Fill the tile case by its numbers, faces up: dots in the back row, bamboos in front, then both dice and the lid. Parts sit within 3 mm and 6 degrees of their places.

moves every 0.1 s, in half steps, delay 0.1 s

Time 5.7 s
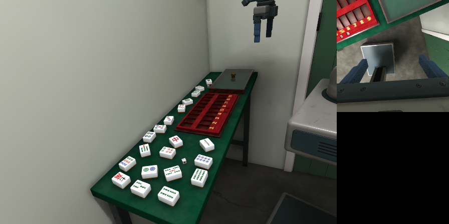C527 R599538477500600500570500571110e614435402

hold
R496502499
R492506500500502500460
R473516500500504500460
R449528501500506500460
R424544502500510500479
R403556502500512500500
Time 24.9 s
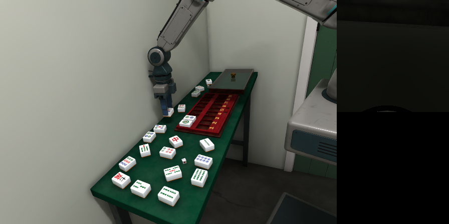C527 R489589435500600498542502591045e552473411

R545494503493580496500
R551498503493596496500
R555500506492604493500
R555500506492604491500
R555508504491604487500
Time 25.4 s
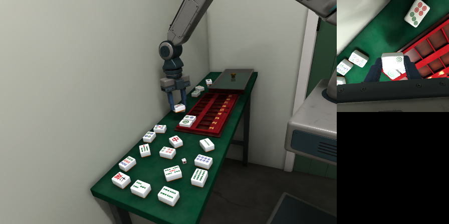C527 R501588437501600492593502537045e555468409

R555510504493602488500
R549514504493590488500
R539516503495572490500
R525514501498544493500
R513510500499522496500
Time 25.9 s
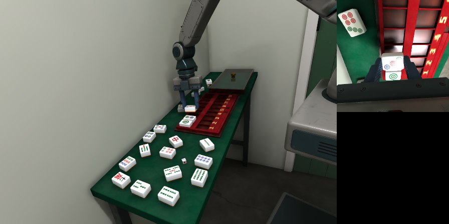C527 R513592438502599485590492457045e555466407

hold
R501502502500502500500
R499500502
hold
hold
R500508500
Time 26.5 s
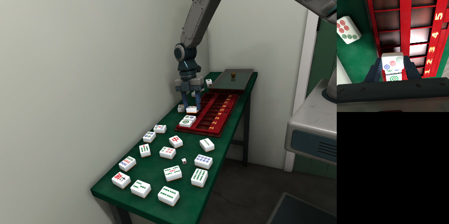C527 R514592438502599485588491454045e555467407

R501516502
R501518502
R499514502
R499508502
R499506504
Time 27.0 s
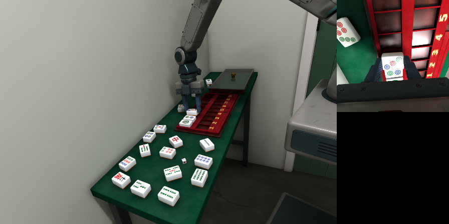C527 R514596438502599485588491454045e553469408

R499506502504500499500
R500508500510500501500
R501512498518500503500
R501514496524500503500
R501508496518500501500
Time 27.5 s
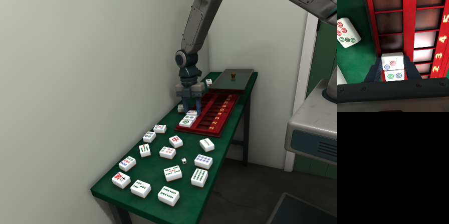C527 R514598438501600494589496454045e552469405

hold
hold
R500502500498500499510
R500500500500500500509
R500498500
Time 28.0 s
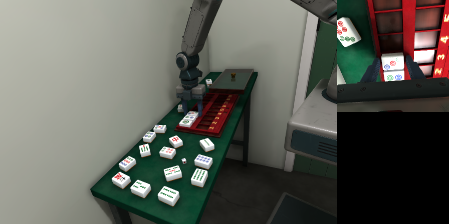C527 R514599438501600500589499454055e551469401

R500486500
R501472498
R497460497502496501500
R490456491502486501500
R469468478500466500500
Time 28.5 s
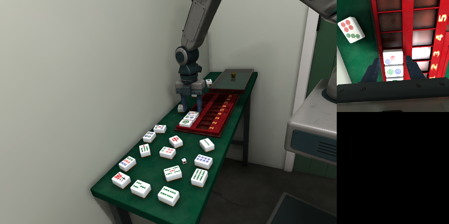C527 R513591437500600501591500458054e554464398

R448482465499446502500
R429494451501426502500
R418498441503410503500
R411502435503404503500
R409504435503402503500
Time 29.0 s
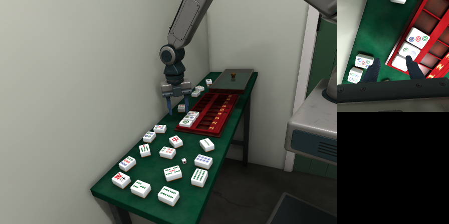C527 R494589424498600501597502525054e551466395

R410510437506402502500
R412514440506406502500
R423518445506418502500
R438518456503434503500
R461514471501458502500
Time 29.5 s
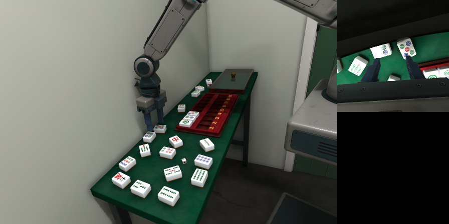C527 R473593409495600502550501587054e543477394

R481510486502478501500
R493504496
hold
hold
hold
hold
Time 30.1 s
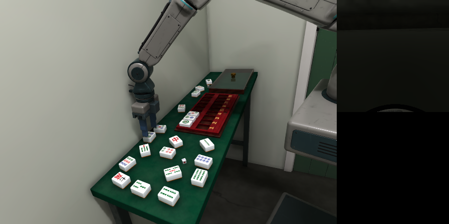C527 R471594407494600503541500591054e541479394

R498510501
R493522502
R493530502
R498528501
R499518502
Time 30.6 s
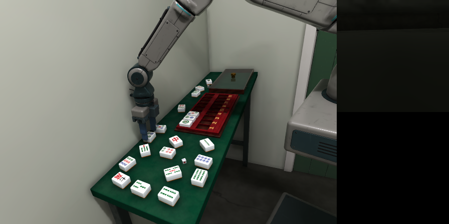C527 R470600407494600503541500591054e539483394

R499508502499500502486
R500502500
hold
R500500500500500500491
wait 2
R500494500
